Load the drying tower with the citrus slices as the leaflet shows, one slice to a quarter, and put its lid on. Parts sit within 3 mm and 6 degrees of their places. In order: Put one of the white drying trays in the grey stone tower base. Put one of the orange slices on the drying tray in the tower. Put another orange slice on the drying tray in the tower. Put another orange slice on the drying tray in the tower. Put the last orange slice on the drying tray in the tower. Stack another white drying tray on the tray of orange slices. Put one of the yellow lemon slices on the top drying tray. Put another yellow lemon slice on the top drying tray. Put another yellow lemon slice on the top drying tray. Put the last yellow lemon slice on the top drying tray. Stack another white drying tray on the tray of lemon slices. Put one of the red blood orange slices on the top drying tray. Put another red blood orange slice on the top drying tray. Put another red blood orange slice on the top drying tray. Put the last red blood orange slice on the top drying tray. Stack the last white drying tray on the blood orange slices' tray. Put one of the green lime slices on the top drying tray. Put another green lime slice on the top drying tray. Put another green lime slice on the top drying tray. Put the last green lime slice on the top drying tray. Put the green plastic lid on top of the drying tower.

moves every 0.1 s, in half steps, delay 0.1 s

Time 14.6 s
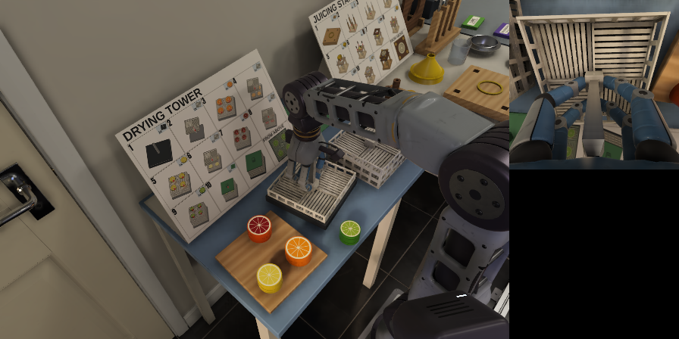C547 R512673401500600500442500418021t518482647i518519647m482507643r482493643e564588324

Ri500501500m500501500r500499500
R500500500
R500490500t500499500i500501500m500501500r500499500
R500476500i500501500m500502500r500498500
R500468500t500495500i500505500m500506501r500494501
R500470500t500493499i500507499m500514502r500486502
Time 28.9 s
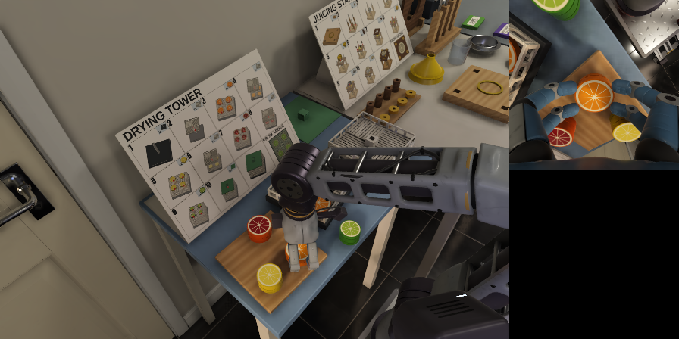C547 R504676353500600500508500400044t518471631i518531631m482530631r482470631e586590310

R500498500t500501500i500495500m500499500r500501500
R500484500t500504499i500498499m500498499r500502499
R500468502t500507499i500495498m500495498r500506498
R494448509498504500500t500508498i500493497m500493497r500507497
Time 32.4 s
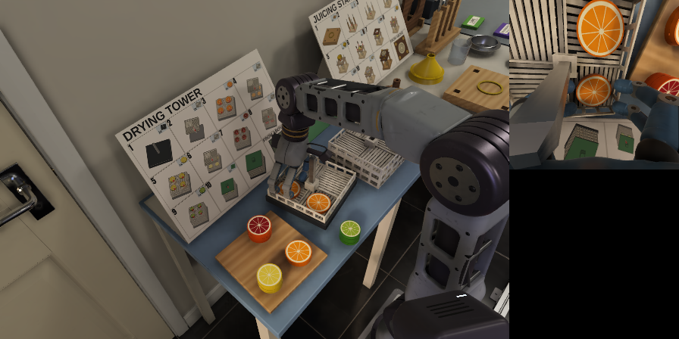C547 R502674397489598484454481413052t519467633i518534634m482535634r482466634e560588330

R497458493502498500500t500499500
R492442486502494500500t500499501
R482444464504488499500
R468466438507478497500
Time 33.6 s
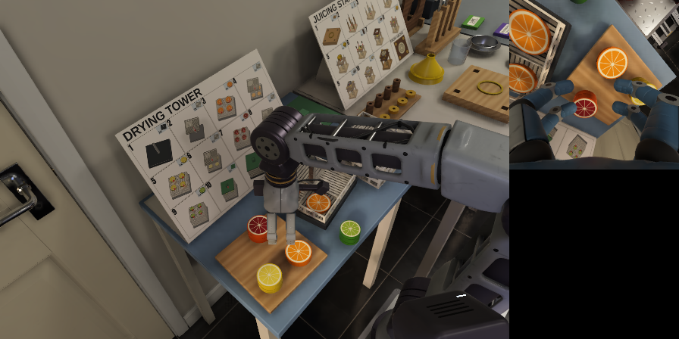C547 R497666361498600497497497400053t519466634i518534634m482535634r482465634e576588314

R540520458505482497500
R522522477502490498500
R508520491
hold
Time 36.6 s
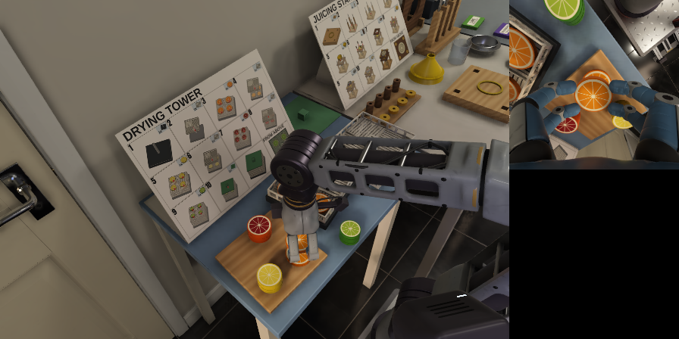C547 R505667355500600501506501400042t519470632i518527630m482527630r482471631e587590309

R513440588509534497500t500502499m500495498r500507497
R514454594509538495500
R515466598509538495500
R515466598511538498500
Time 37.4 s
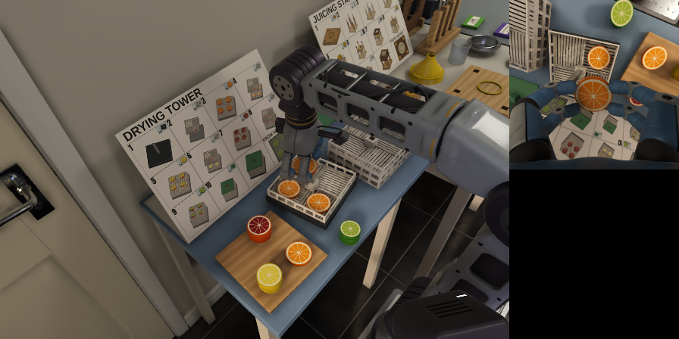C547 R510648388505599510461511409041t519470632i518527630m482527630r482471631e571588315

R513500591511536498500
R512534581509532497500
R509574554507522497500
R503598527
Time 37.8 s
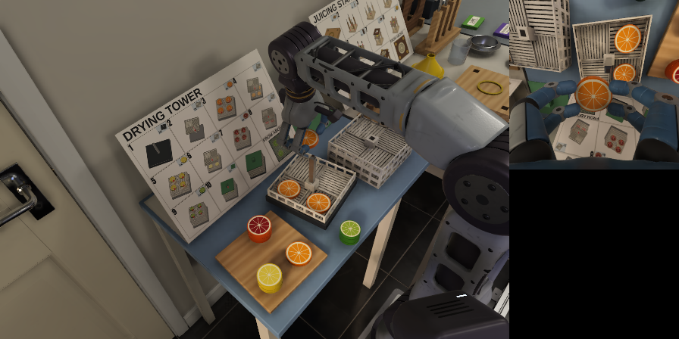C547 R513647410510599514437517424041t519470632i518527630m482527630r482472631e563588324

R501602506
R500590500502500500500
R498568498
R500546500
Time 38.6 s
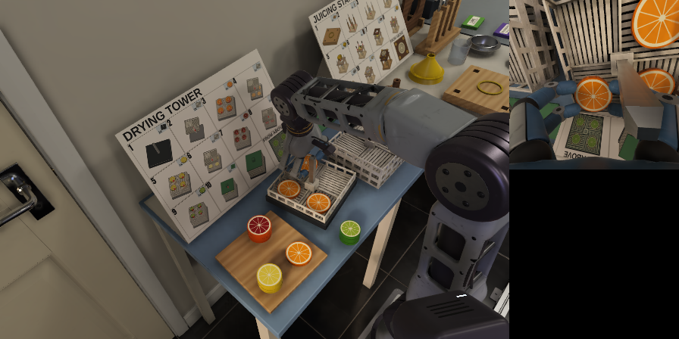C547 R513672413511598516434519427041t519470632i518527630m482527630r482472631e561588328

Ri500495499
hold
hold
R500506500t500501499i500498499m500498499r500503499
R498510500t500500499i500500499m500499500r500500501
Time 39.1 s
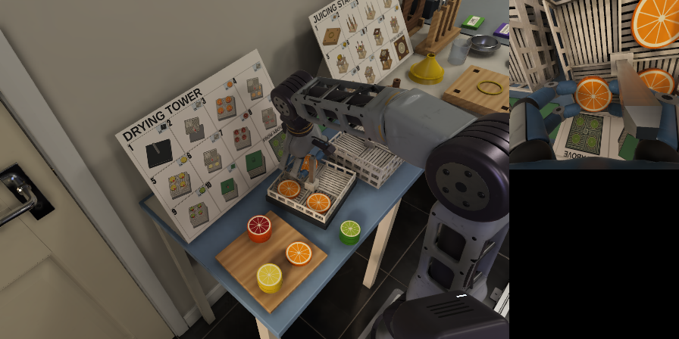C547 R513672413511598516434519427041t519470632i518527630m482527630r482471631e561588328

R498512500t500499500i500501500m500501500r500499500
R500508500
Rt500498500i500502500m500502500r500498499
Rt500497501i500505501m500505501r500496500
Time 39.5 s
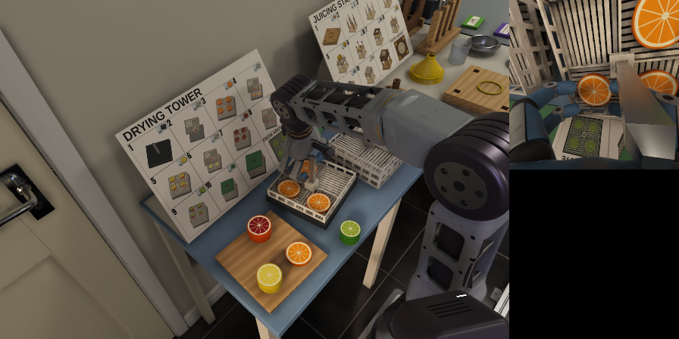C547 R513674413511598516434519427043t519469631i518528630m482528630r482471631e560588329

Rt500497502i500506504m500506504r500495503
hold
Rm500503502
R498492500
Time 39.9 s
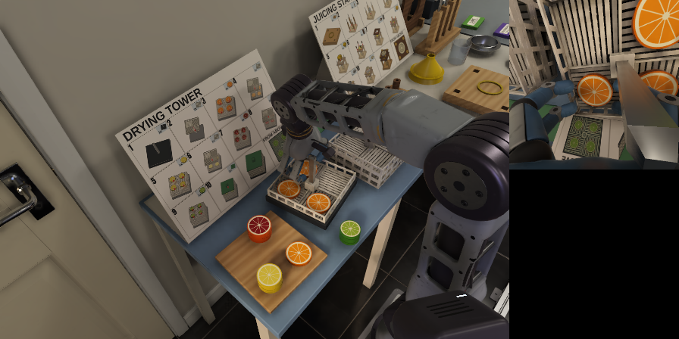C547 R513674413511598516434519427052t519466633i518534634m482534634r482466634e560588329

R498476498
R486466485498494500500
R466466464496484501500
R447476444494472501500
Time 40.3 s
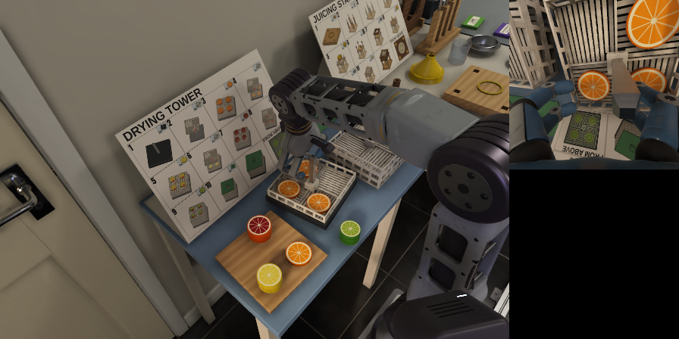C547 R511670411511598515436519425052t519466633i518534634m482534634r482465634e561588328

R439482429491466503500
R445488419489464502500
R460490412489462502500
R478492407489462502500
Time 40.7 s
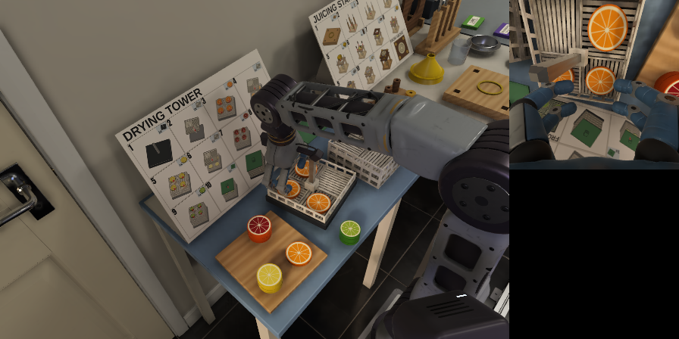C547 R500666396506599512455513412052t519466633i518534634m482535634r482465634e563588324

R492490403489462502500
R505490399489462502500
R514490397489462502500
R520492396489462502500
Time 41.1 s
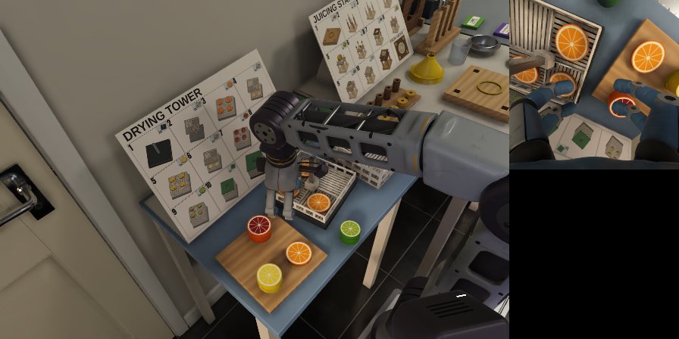C547 R499664376503600507480507402052t519466633i518534634m482535634r482465634e571588317

R522494394489462502500
R520510408491468503500
R514536431494476501500
R509552459494486501500
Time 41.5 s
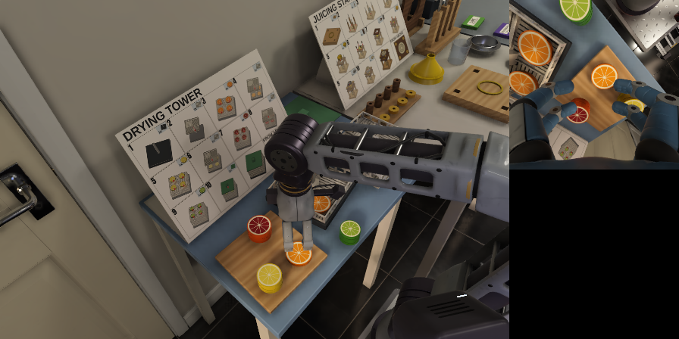C547 R503664358500600502502502400052t519466633i518534634m482535634r482465634e585590310

R505546481
R501530494498498500500
hold
hold
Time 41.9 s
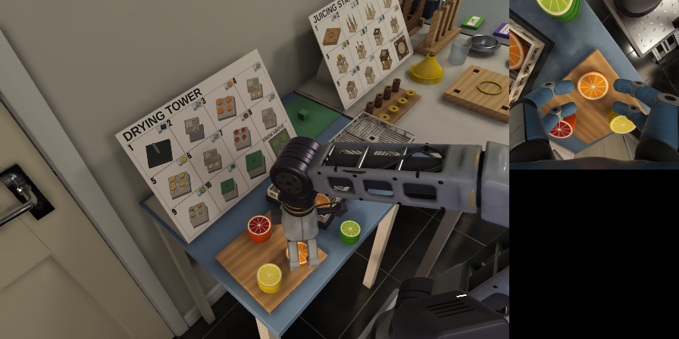C547 R504673353500600500509500400052t519466633i518534634m482535634r482465634e587590310

hold
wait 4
R502520502
R502536502
R502540502
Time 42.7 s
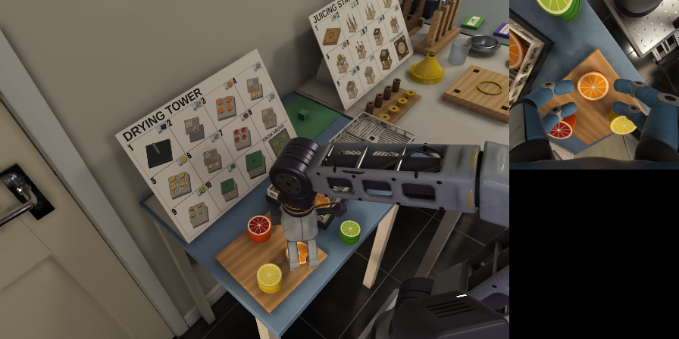C547 R504674353500600500509500400052t519466633i518534634m482535634r482465634e586590310

R500530500
R500518500
R500506500
hold
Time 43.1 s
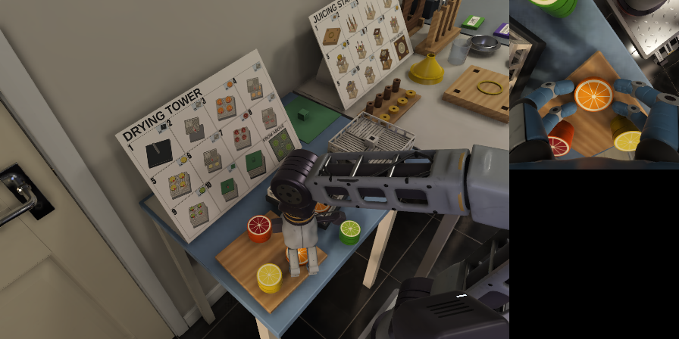C547 R504680353501600500509500400052t519466633i518534634m482535634r482465634e585590311

hold
Rt500505498i500497497m500496497r500504497
R500502500t500506498i500496497m500495497r500505497
Rt500505497i500496497m500495497r500505497
Rt500501499i500496499m500496499r500504499
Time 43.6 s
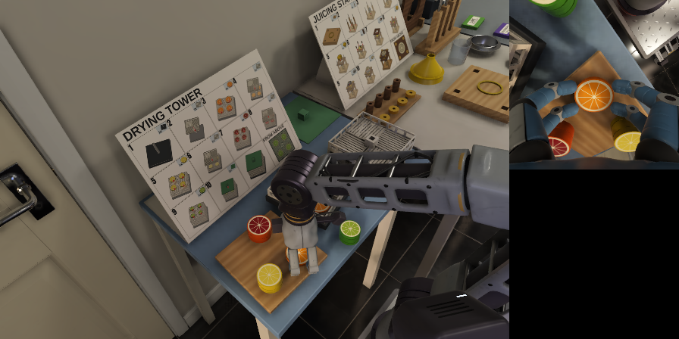C547 R504680353500600500509500400044t519471632i518531632m482531631r482469631e585590311

Rm500495500r500505500
R500496500t500496502i500499500m500499500r500501500
R500482500t500499501i500496498m500495498r500504498
R502464502t500502500i500493497m500493497r500507497
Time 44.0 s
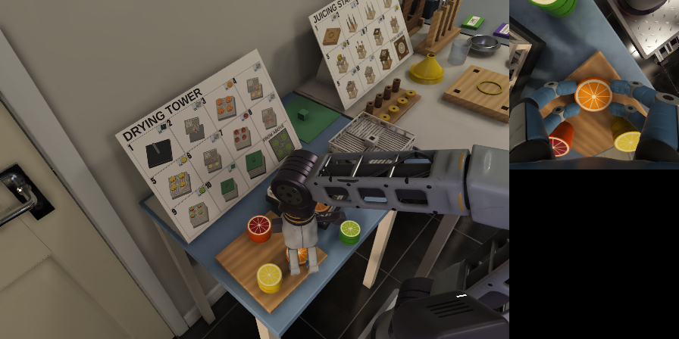C547 R504680353500600500509500400044t519469632i518529631m482529631r482471631e585590311

R514442511502504500500
R531432522504510501500
R558446540506520499500i500495498m500495498
R577472558509526495500
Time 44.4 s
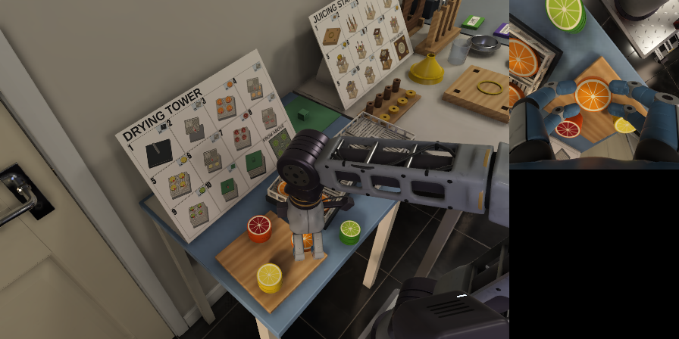C547 R507670355500600501506501400041t519470632i518527630m482527630r482471631e588591308

R587492570511530496500
R586498576511532496500
R574500588511534494500
R558498597511536494500
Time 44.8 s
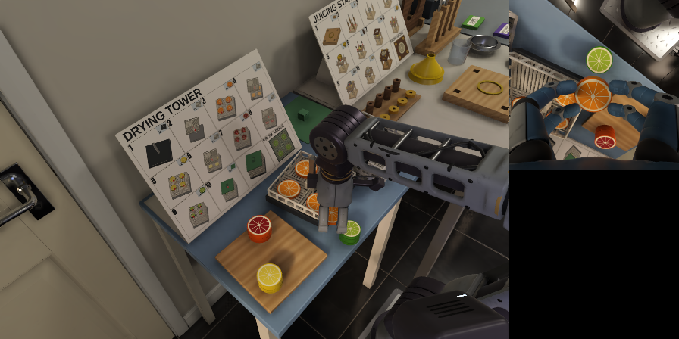C547 R525666371503600507483508402041t519470632i518527630m482527630r482471631e589593298

R532500607513534494500
R511502612513532494500i500496499
R496512603511528494500
R494520584509524495500
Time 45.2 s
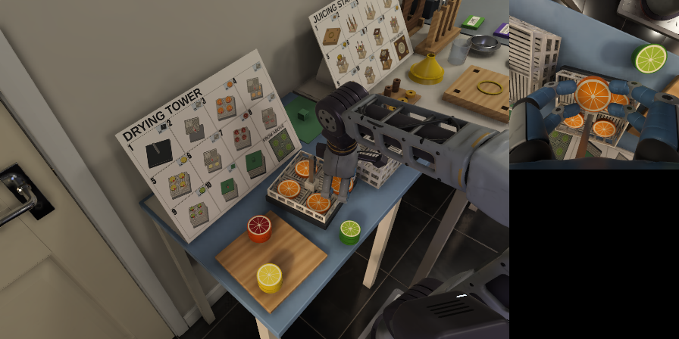C547 R531666392508599513461516409041t519470632i518527630m482527630r482471631e578590302

R493530552
R496532524
R499522506502502500500
Rm500496499
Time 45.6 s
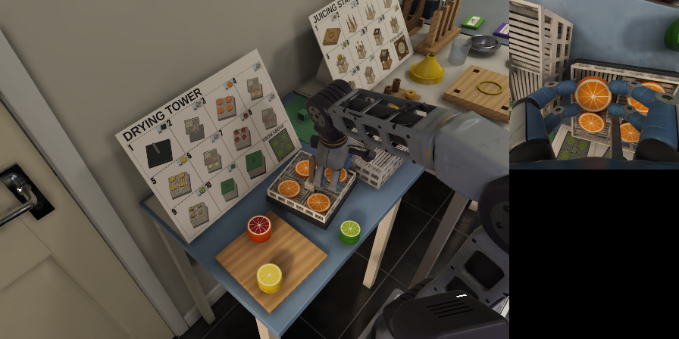C547 R530672401511598515454519413041t519470632i518527630m482527630r482471631e571588312

hold
hold
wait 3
R498506500t500501500i500498500m500498500r500503499
R496510497t500501500i500499500m500499500r500501500
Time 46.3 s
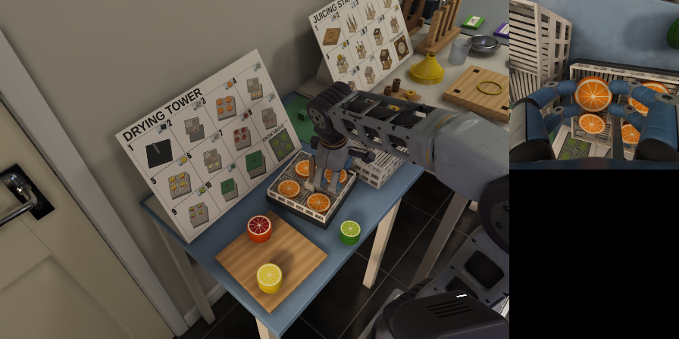C547 R530672401511598516454519413041t519470632i518527630m482527630r482471631e571588312

R498510498t500499500i500501500m500501500r500499500
R500506500
R500504500t500498500i500502500m500502500r500498500
Rt500497500i500504500m500504500r500496501
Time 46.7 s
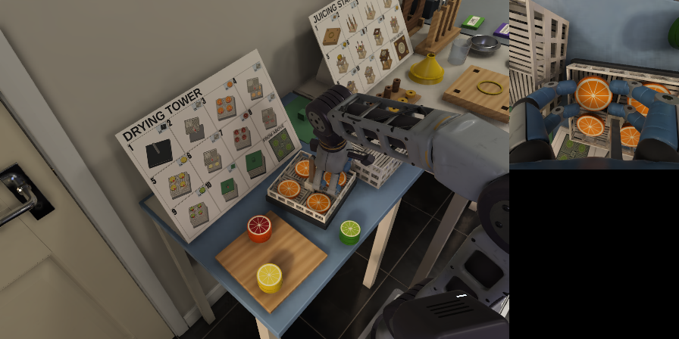C547 R530674401511598516454519413042t519470632i518528630m482528630r482471631e571588313

Rt500496503i500506504m500506504r500495504
Rt500497502r500496503
hold
R500492500
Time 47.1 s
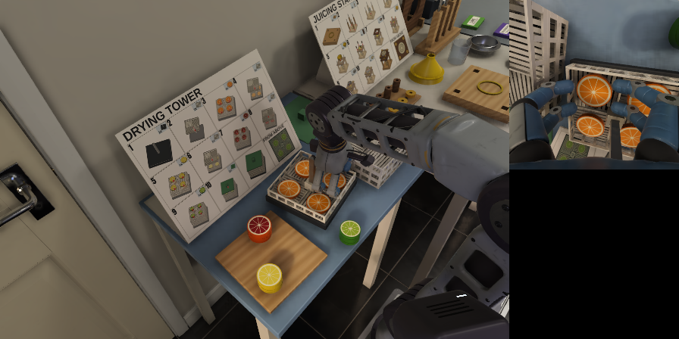C547 R530674401511598516454519413052t519465634i518533633m482533633r482466634e571588313

R500476500
R502452502
R505430505
R515420519498504502500
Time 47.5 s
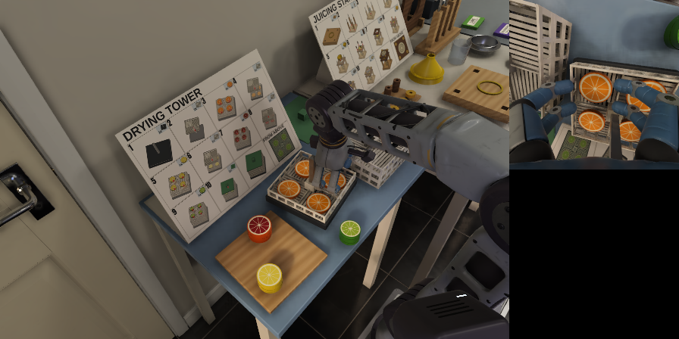C547 R530671401511598516454519413053t519465634i518534634m482534634r482465634e572588312

R532424538493510505500
R551442560490516508500
R564468576490520510500
R571490583488522510500
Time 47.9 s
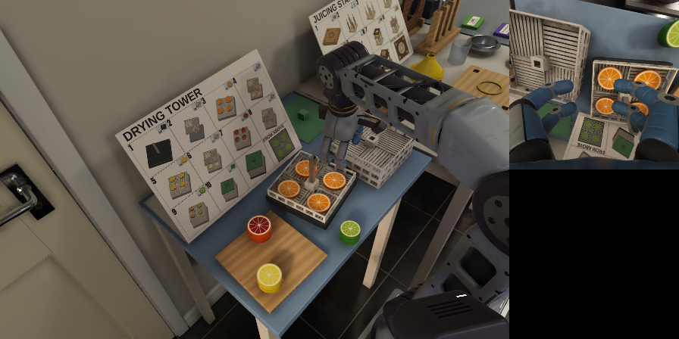C547 R534656406509599513450515415053t519465634i518534634m482534634r482465634e569588314

R572500586488524510500
R566510578490522508500
R554526564493518507500
R536538541495512503500
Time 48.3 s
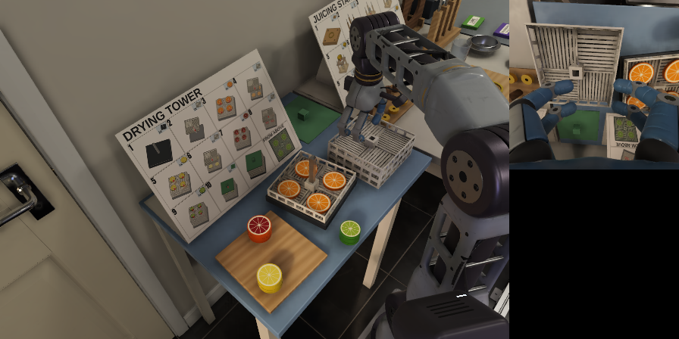C547 R549654424502600503435503424053t519465634i518534634m482534634r482465634e565588329

R517538519
R503526507
R500512502500500500500
R500504500
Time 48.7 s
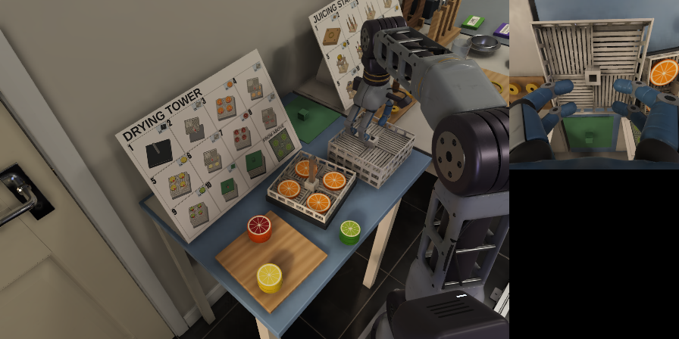C547 R554661430500600500431500428053t519465634i518534634m482534634r482465634e564589336

hold
hold
hold
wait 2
R500522500t500504496i500497496m500497496r500504496
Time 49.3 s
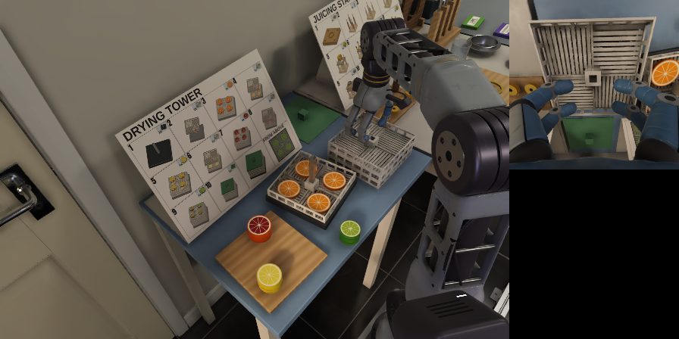C547 R554661430500600500431500428053t519465634i518534634m482534634r482465634e564589336

R500542500t500506496i500496496m500496496r500505496
R500548498i500496497m500496497
R500536498t500500501i500498500m500498500r500502500
R500520500t500497501i500499500m500499500
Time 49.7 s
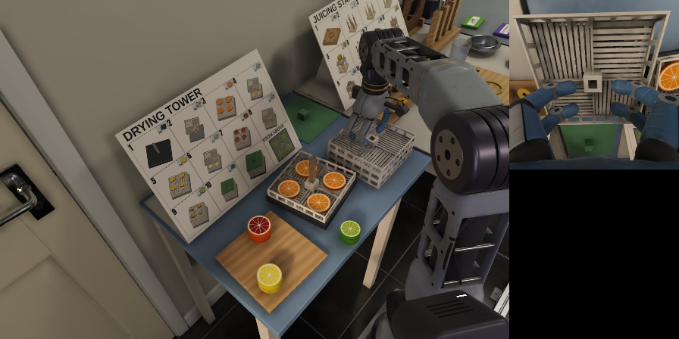C547 R554668429500600500431500428044t519470630i518531631m482531631r482470630e564589336

Rt500501500i500499500m500499500
Rt499500500i500497499m500497499r500503499
Rt500503499i500493498m500493498r500506498
Rt500501500i500501500m500501500r500500499
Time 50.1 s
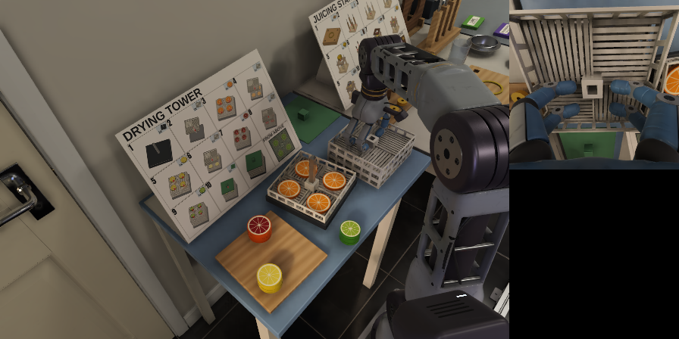C547 R554670429500600500431500428043t519470631i518529631m482529631r482471631e564589337

Ri500502501m500502501r500498501
hold
Rt500504500i500496501m500496501r500504501
Rt500507500i500491500m500491500r500508500
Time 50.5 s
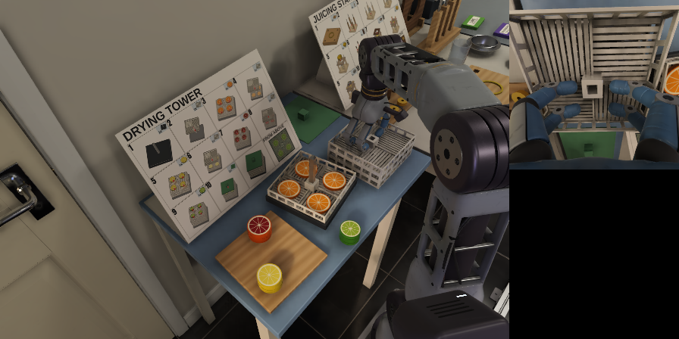C547 R554670429500600500431500428042t519471631i518528631m482528631r482472631e564589337

Rt500510500i500489500m500489500r500511500
Rt500510500i500489500m500489500r500511500
Rt500508500i500495500m500495500r500505500
Rt500495499i500498499m500499499r500501499
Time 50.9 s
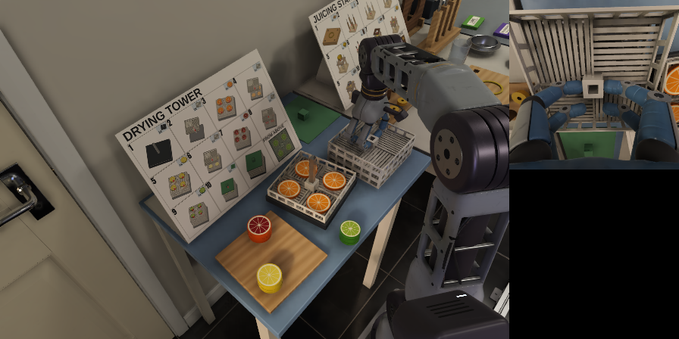C547 R554670430500600500431500428023t519480631i518519631m482518631r482482631e564589337

Rt500498497i500492496m500495497r500504497
Rt500503495i500486492m500490494r500510494
Rt500509495i500485491m500486492r500513492
Ri500488493m500491495r500510495
